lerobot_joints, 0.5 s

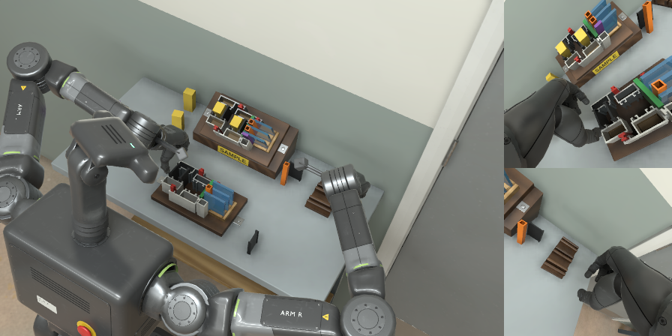R joints 137 71 -118 111 79 -65 45, 515 -341 132, 0 1 -100, 100 -2 0, 13, tips 15 27 124, 15 66 125, 7 44 74, -10 40 66, -21 39 60. L joints 118 35 -97 130 68 -86 95, 423 76 96, -2 1 -100, -100 3 2, 32, tips 15 -15 124, 15 -79 125, 7 -43 74, -10 -41 66, -21 -40 59. Torso joints 185. Base. Camera -345 -509 1277, 57 27 -78, 50 -86 7
{"right_j1.pos": 136.6, "right_j2.pos": 70.6, "right_j3.pos": -117.6, "right_j4.pos": 111.4, "right_j5.pos": 79.5, "right_j6.pos": -65.0, "right_j7.pos": 44.6, "right_grip.pos": 13, "right_thumb_x.pos": 14.8, "right_thumb_y.pos": 27.2, "right_thumb_z.pos": 124.3, "right_index_x.pos": 14.9, "right_index_y.pos": 66.0, "right_index_z.pos": 125.1, "right_middle_x.pos": 6.6, "right_middle_y.pos": 43.9, "right_middle_z.pos": 74.0, "right_ring_x.pos": -9.8, "right_ring_y.pos": 40.4, "right_ring_z.pos": 66.3, "right_little_x.pos": -21.5, "right_little_y.pos": 38.9, "right_little_z.pos": 59.8, "left_j1.pos": 118.2, "left_j2.pos": 35.0, "left_j3.pos": -97.2, "left_j4.pos": 130.4, "left_j5.pos": 68.5, "left_j6.pos": -85.8, "left_j7.pos": 95.1, "left_grip.pos": 33, "left_thumb_x.pos": 14.9, "left_thumb_y.pos": -14.6, "left_thumb_z.pos": 124.1, "left_index_x.pos": 14.8, "left_index_y.pos": -79.2, "left_index_z.pos": 125.2, "left_middle_x.pos": 6.6, "left_middle_y.pos": -43.2, "left_middle_z.pos": 73.7, "left_ring_x.pos": -9.8, "left_ring_y.pos": -40.6, "left_ring_z.pos": 65.8, "left_little_x.pos": -21.4, "left_little_y.pos": -39.9, "left_little_z.pos": 58.5, "t1.pos": 185.4, "forward.pos": 0.0, "left.pos": 0.0, "turn_left.pos": 0.0}

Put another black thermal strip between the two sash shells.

{"right_j1.pos": 130.0, "right_j2.pos": 55.9, "right_j3.pos": -116.1, "right_j4.pos": 101.8, "right_j5.pos": 85.2, "right_j6.pos": -53.8, "right_j7.pos": 53.9, "right_grip.pos": 15, "right_thumb_x.pos": 14.9, "right_thumb_y.pos": 26.3, "right_thumb_z.pos": 124.2, "right_index_x.pos": 14.6, "right_index_y.pos": 66.9, "right_index_z.pos": 125.1, "right_middle_x.pos": 6.6, "right_middle_y.pos": 43.9, "right_middle_z.pos": 74.0, "right_ring_x.pos": -9.8, "right_ring_y.pos": 40.4, "right_ring_z.pos": 66.3, "right_little_x.pos": -21.3, "right_little_y.pos": 38.9, "right_little_z.pos": 59.8, "left_j1.pos": 117.5, "left_j2.pos": 41.9, "left_j3.pos": -97.4, "left_j4.pos": 122.7, "left_j5.pos": 69.2, "left_j6.pos": -74.4, "left_j7.pos": 66.1, "left_grip.pos": 33, "left_thumb_x.pos": 14.4, "left_thumb_y.pos": -15.0, "left_thumb_z.pos": 124.1, "left_index_x.pos": 14.9, "left_index_y.pos": -79.0, "left_index_z.pos": 125.2, "left_middle_x.pos": 6.6, "left_middle_y.pos": -43.9, "left_middle_z.pos": 73.3, "left_ring_x.pos": -9.8, "left_ring_y.pos": -40.7, "left_ring_z.pos": 65.9, "left_little_x.pos": -21.4, "left_little_y.pos": -38.9, "left_little_z.pos": 59.5, "t1.pos": 184.9, "forward.pos": 0.0, "left.pos": 0.0, "turn_left.pos": 0.0}
